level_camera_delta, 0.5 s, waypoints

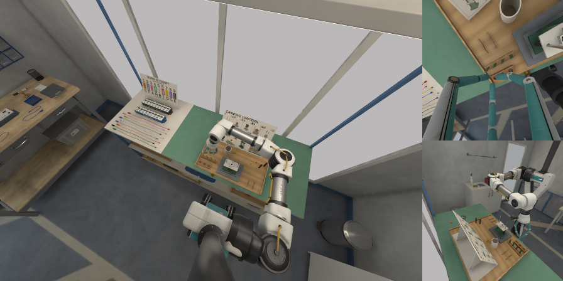R -23 962 430, -19 98 7, 5 8 -100, 18, tips 0 -15 199, 13 8 199, -14 7 200. Base. Camera 1135, 0 88 48, 100 0 0

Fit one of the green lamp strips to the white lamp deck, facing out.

R453558522484590515501t500499500i501500500m500500500 B500500500
